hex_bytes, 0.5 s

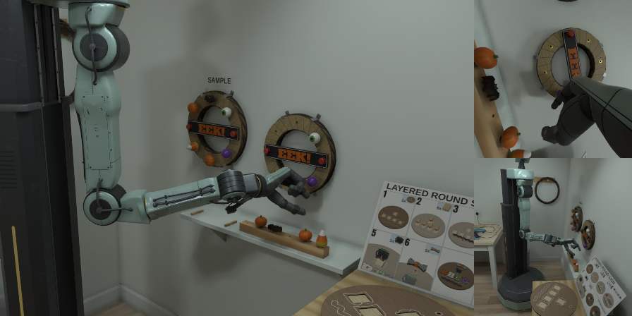R 198 420 1280, 81 58 7, 28 -49 83, 28, tips 19 24 149, 20 90 151, 8 52 89, -14 48 79. Camera 566, 0 22 98, 100 -1 0

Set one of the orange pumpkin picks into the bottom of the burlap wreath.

9576C191FBEE8AD5C2C18800800800800800800800800800800800800
